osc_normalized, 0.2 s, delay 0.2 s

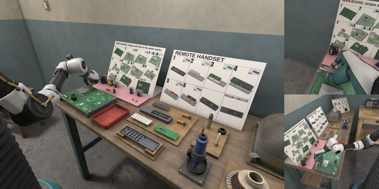R 532 -354 63, 31 36 -88, 78 -63 2, 2, tips 15 35 124, 16 59 125, 7 45 63, -10 42 56, -22 42 51. Base. Camera -355 -707 465, 88 2 -48, 2 -100 0

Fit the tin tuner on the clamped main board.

[0.001, 0.004, 0.005, 0.000, 0.000, 0.000, 0.92, -0.005, -0.090, 0.026, -0.011, 0.090, 0.029, 0.000, 0.000, 0.000, 0.000, 0.000, 0.000, 0.000, 0.000, 0.000, 0.000, 0.000, 0.000]
